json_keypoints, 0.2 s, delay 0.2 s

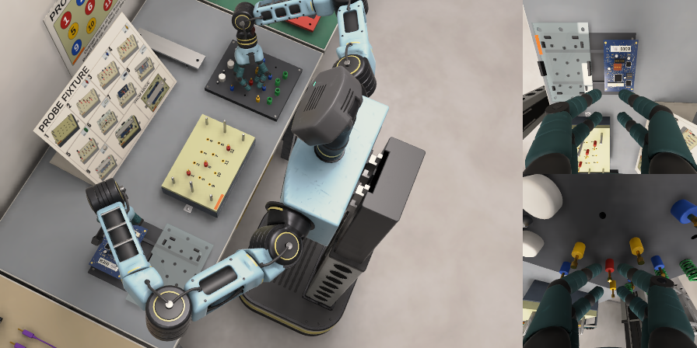R 370 -299 28, -32 39 -87, -77 -64 0, 19, tips 19 -18 131, 19 18 131, -19 17 131, -19 -17 131. L 461 299 179, 0 0 -100, 100 -2 0, 22, tips 19 19 131, 19 -19 131, -19 -19 131, -19 19 131. Base. Camera 11 568 1672, 12 -34 -93, -91 -42 4
{"right": {"points": [408.2, -345.3, 131.9, 385.3, -286.4, 28.0, 354.9, -311.4, 28.0], "thumb": [18.8, -17.9, 130.8], "index": [18.6, 17.7, 130.8], "middle": [-18.6, 17.4, 130.8], "ring": [-18.6, -17.0, 130.6]}, "left": {"points": [461.0, 298.9, 299.2, 482.0, 298.7, 179.2, 440.1, 299.4, 179.2], "thumb": [18.6, 19.3, 131.4], "index": [18.6, -18.8, 131.2], "middle": [-18.6, -18.8, 131.2], "ring": [-18.6, 18.7, 131.2]}, "base": [0.0, 0.0, 0.000]}

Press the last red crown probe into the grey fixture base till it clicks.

{"right": {"points": [408.3, -344.3, 132.5, 382.4, -288.1, 28.5, 358.0, -308.2, 28.5], "thumb": [18.9, -13.9, 130.8], "index": [18.6, 13.7, 130.8], "middle": [-18.6, 13.5, 130.8], "ring": [-18.6, -13.0, 130.6]}, "left": {"points": [461.0, 298.9, 299.1, 482.0, 298.7, 179.1, 440.1, 299.4, 179.1], "thumb": [18.6, 19.3, 131.6], "index": [18.6, -19.1, 131.3], "middle": [-18.6, -19.1, 131.3], "ring": [-18.6, 19.1, 131.3]}, "base": [0.0, 0.2, 0.000]}
